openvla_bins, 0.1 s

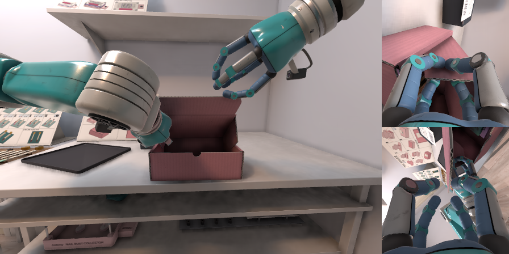R 65 -88 258, -67 41 62, -52 33 -79, 26, tips 0 -20 123, 20 0 123, 0 20 123, -19 0 123. L -87 22 353, -4 28 96, -77 -62 15, 3, tips 0 9 116, 9 0 120, 0 -7 119, -7 0 118. Base. Head 9 10. Camera 993, 0 -99 -17

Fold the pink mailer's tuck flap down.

123 134 132 137 124 131 67 128 124 128 132 128 128 128 133 128 123 128 128 128 128 128 128 128 128 0 128 128 128 128 128 128 128 128 128 128 128 128 128 128 128 128 128
